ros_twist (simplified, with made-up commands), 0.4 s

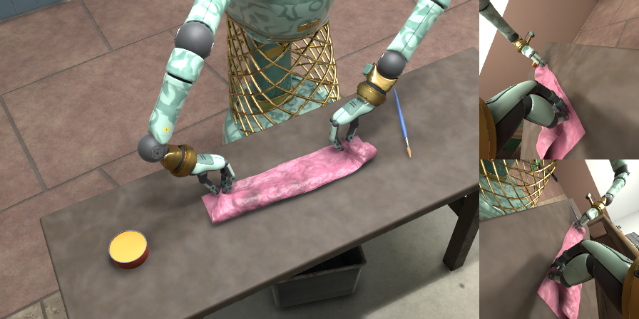R 364 -350 474, 19 8 -98, 2 100 8, 2, tips 12 32 104, 18 48 106, 3 46 105. L 378 -54 475, 17 -9 -98, 3 100 -8, 4, tips 11 -32 104, 18 -48 106, 3 -49 106. Camera 1089 -563 1432, -61 23 -76, 42 90 -7

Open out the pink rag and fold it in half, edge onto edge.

right_twist: {linear: {x: -0.002, y: -0.032, z: 0.001}, angular: {x: 0.00, y: 0.00, z: 0.00}}
right_gripper: {position: 0.037}
right_thumb: {thumb_x: -0.001, thumb_y: -0.041, thumb_z: -0.001}
right_index: {index_x: 0.000, index_y: 0.038, index_z: -0.005}
right_middle: {middle_x: 0.004, middle_y: 0.039, middle_z: -0.001}
left_twist: {linear: {x: -0.001, y: 0.034, z: 0.002}, angular: {x: 0.00, y: 0.00, z: 0.00}}
left_gripper: {position: 0.038}
left_thumb: {thumb_x: 0.005, thumb_y: 0.041, thumb_z: -0.001}
left_index: {index_x: -0.002, index_y: -0.039, index_z: -0.004}
left_middle: {middle_x: 0.000, middle_y: -0.026, middle_z: -0.002}
